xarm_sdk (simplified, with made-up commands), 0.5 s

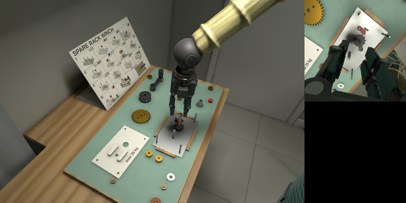R 602 -35 151, 1 0 -100, -82 -58 0, 36. Camera 309 438 701, 49 -54 -69, -73 -69 2
arm.set_servo_cartesian([602.4, -35.2, 151.0, -179.8, -0.3, -54.8])
arm.set_gripper_position(272)

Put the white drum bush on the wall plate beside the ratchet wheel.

arm.set_servo_cartesian([532.4, 67.9, 126.1, -179.5, -0.1, -68.2])
arm.set_gripper_position(406)
